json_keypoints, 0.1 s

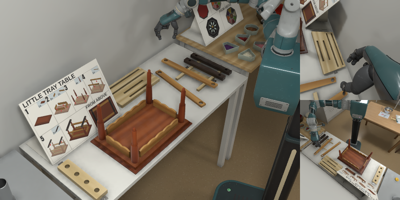R 591 -303 272, 0 0 -100, 93 38 0, 54, tips 15 12 124, 24 81 126, 6 81 125, -10 40 66, -21 39 60. Base. Camera 83 1264 1308, 27 -70 -66, -93 -36 1
{"arm": {"points": [590.4, -303.3, 391.8, 556.4, -317.0, 271.7, 624.9, -289.2, 271.9], "thumb": [14.7, 12.1, 124.2], "index": [23.6, 80.6, 125.7], "middle": [6.1, 81.4, 125.2], "ring": [-9.8, 40.1, 66.3], "little": [-21.3, 39.0, 59.5]}, "base": [0.0, 0.0, 0.000]}

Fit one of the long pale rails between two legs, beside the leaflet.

{"arm": {"points": [567.7, -320.8, 390.8, 536.6, -340.2, 270.7, 599.3, -300.8, 270.9], "thumb": [14.7, 11.9, 124.2], "index": [23.6, 80.2, 125.7], "middle": [6.1, 81.7, 125.1], "ring": [-10.3, 40.1, 66.1], "little": [-20.6, 39.1, 59.5]}, "base": [0.0, 0.2, 0.000]}
